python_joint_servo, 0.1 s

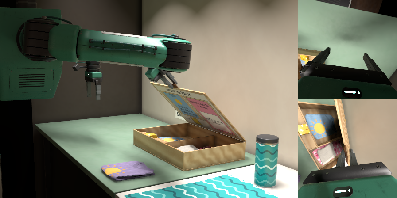R joints 83 22 -88 109 -140 85 -8, 634 3 307, 70 7 -71, 71 9 70, 14. L joints 103 79 -116 136 82 -79 -117, 378 346 221, 0 -1 -100, -10 99 -1, 110. Torso joints 731. Base. Camera -74 -1432 493, 38 91 -15, 92 -39 0
right.servo_j([1.455, 0.384, -1.532, 1.908, -2.447, 1.489, -0.144])
right.gripper.move(0.014)
left.servo_j([1.794, 1.384, -2.019, 2.377, 1.437, -1.380, -2.046])
left.gripper.move(0.110)
torso.move(0.731)
base.move(0.000, 0.000, 0.000)

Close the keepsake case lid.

right.servo_j([1.450, 0.387, -1.536, 1.916, -2.460, 1.489, -0.136])
